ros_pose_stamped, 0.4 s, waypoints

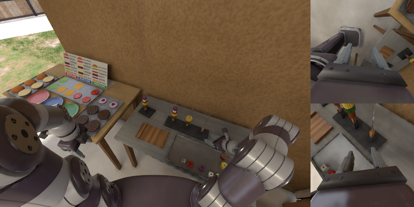R 420 -369 128, 63 33 -70, 48 -88 1, 52. L 245 310 382, 0 0 -100, 100 -9 0, 60. Base. Camera 21 0 908, 68 1 -73, 1 -100 0
right_pose: {position: {x: 0.4200, y: -0.3687, z: 0.1277}, orientation: {x: -0.894, y: -0.231, z: -0.374, w: 0.089}}
right_gripper: {position: 0.0517}
left_pose: {position: {x: 0.2447, y: 0.3099, z: 0.3822}, orientation: {x: -0.739, y: -0.674, z: 0.002, w: 0.000}}
left_gripper: {position: 0.0599}
base: {forward: 0.0000, left: 0.0000, turn_left: 0.000}

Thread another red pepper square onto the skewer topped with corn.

right_pose: {position: {x: 0.3089, y: -0.4570, z: 0.0939}, orientation: {x: -0.890, y: -0.259, z: -0.363, w: 0.097}}
left_pose: {position: {x: 0.2442, y: 0.3094, z: 0.3824}, orientation: {x: -0.739, y: -0.674, z: 0.002, w: 0.001}}
base: {forward: 0.0000, left: -0.0001, turn_left: 0.000}
